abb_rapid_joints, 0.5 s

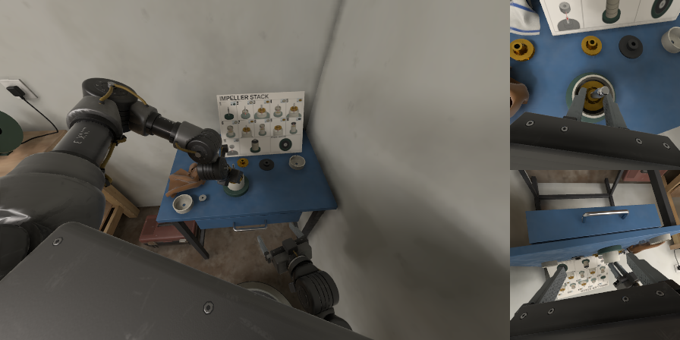R joints -24 -1 -32 130 -5 -49 -13, 346 19 870, 67 57 -47, -65 76 0, 110. L joints 90 38 -119 122 -55 -47 -17, 521 245 883, 55 -3 -84, -4 -100 1, 32. Torso joints 765. Base. Head 18 50. Camera 124 24 1456, 61 20 -77, 31 -95 0
T_ROB_R: MoveAbsJ [-24.3,-0.5,-32.1,130.1,-5.0,-49.0,-12.6], vmax, fine, tool0;
T_ROB_R: g_MoveTo 110.0;
T_ROB_L: MoveAbsJ [90.0,38.2,-119.1,121.9,-54.7,-47.0,-17.4], vmax, fine, tool0;
T_ROB_L: g_MoveTo 31.8;
Set_torso [764.6];
Set_base [0.0,0.0,0.0];
Set_head [17.9,50.1];

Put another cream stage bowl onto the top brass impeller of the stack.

T_ROB_R: MoveAbsJ [-24.3,-0.5,-32.1,130.1,-5.0,-49.1,-12.6], vmax, fine, tool0;
T_ROB_L: MoveAbsJ [96.3,36.0,-121.6,135.7,-67.9,-48.9,3.6], vmax, fine, tool0;
Set_base [0.1,0.0,0.0];
